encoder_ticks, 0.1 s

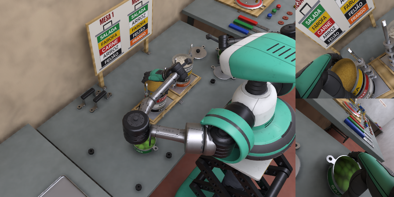R joints 80 86 -96 108 43 -88 122, 400 -540 17, 0 -9 -100, -1 -100 9, 96, tips 15 -25 116, 21 117 118, 4 116 120, -12 115 117, -28 112 97. L joints 98 35 -90 121 47 -87 87, 484 22 162, 9 0 -100, -100 2 -9, 96, tips 15 10 123, 21 -111 120, 4 -110 123, -13 -108 122, -28 -104 102. Torso joints 217. Base. Camera -93 790 1201, 41 -50 -76, -77 -64 0
2962,3031,957,3275,2540,1048,3441,96,15,-25,116,21,117,118,4,116,120,-12,115,117,-28,112,97,3165,2447,1020,3430,2578,1063,3033,96,15,10,123,21,-111,120,4,-110,123,-13,-108,122,-28,-104,102,217,0,0,2048

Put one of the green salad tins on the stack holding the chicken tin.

2961,3029,957,3272,2540,1050,3441,96,15,-21,118,21,117,117,4,109,123,-12,109,120,-28,107,101,3162,2447,1006,3428,2568,1072,3041,91,13,-2,125,21,-105,123,4,-104,125,-13,-102,123,-28,-105,102,217,0,0,2048
